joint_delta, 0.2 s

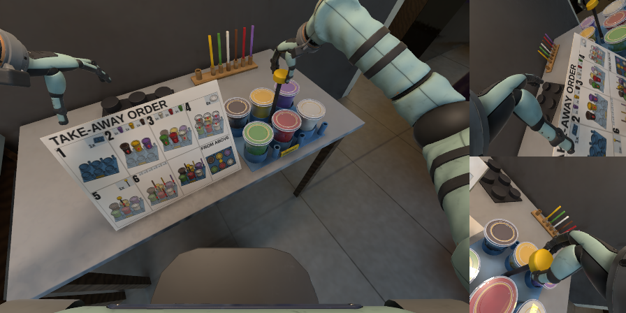R joints 72 43 -42 79 89 -87 40, 622 -136 250, 0 0 -100, 87 49 0, 41, tips 14 10 105, 20 63 105, 5 63 105. L joints 63 102 -41 129 110 -74 59, 417 294 325, 0 -1 -100, -97 24 0, 81, tips 13 24 95, 18 -102 96, 3 -103 97. Torso joints 287. Base. Head 0 52. Camera 110 1 583, 55 0 -83, 0 -100 0

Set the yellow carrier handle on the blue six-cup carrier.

R492499499501492508496485t501512499i499495499m500494498 L500499500499500499500500t500500500i500500500m500500500
